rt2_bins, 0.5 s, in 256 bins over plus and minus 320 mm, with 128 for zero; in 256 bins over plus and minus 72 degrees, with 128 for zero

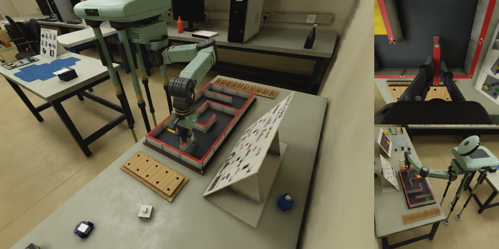R 676 -382 847, 0 0 -100, 100 0 0, 11. Base. Camera 1021 -807 1382, -48 60 -64, 82 57 -7

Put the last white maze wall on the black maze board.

0 128 128 114 128 128 128 255 128 128 128
